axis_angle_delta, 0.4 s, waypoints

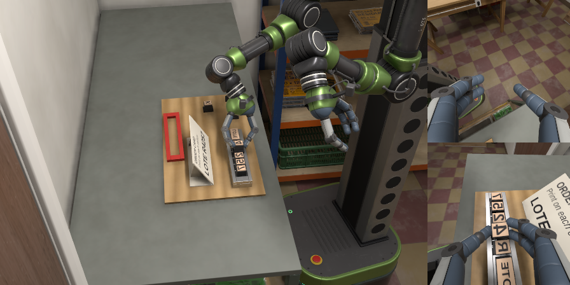R 481 85 80, 25 65 -72, 97 -23 13, 22, tips 0 -18 145, 12 21 147, -12 21 147. L 319 390 321, -49 39 -78, 67 74 -5, 50, tips 0 34 145, 12 -33 147, -12 -32 147. Base. Camera 864 1147 1116, -20 -71 -68, -96 29 -2

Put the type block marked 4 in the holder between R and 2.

right position: -0.1 -0.4 -1.3; rotation: -0.82 0.56 -0.12 1.1; gripper: 0.7; thumb: 0.0 2.0 -0.8; index: 0.0 -1.8 -0.7; middle: 0.0 -1.8 -0.7
left position: 0.0 0.0 0.0; gripper: 5.0; thumb: 0.0 0.0 0.1; index: 0.0 0.0 0.0; middle: 0.0 0.0 0.0
base: 0.0 0.0 0.0
